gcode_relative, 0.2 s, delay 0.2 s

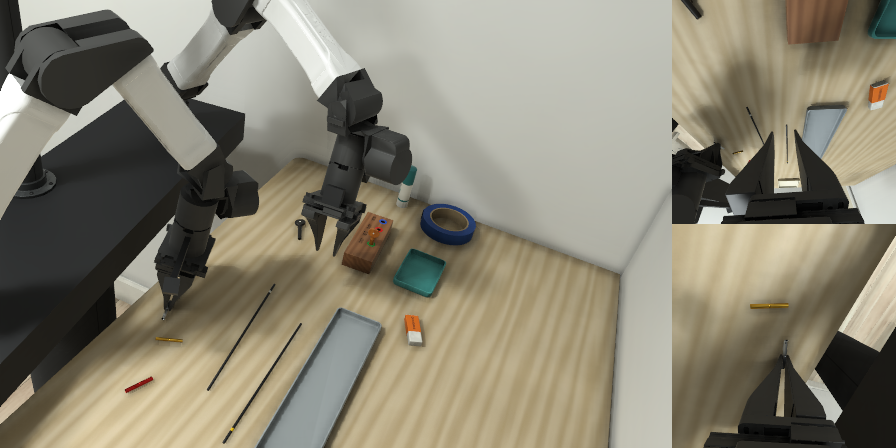R 246 -67 13, -17 -3 -99, -97 -18 17, 5. L 456 83 97, -3 -42 -91, 100 -5 -1, 27. Camera 590 -714 730, -13 80 -59, 95 27 16

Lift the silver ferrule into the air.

T1 G91 G1 X-3.1 Y-4.3 Z2.4 A-1.0 B0.7 C0.1 S0.0
T2 G91 G1 X-4.2 Y-1.8 Z-7.3 A0.0 B0.3 C0.3 S27.0
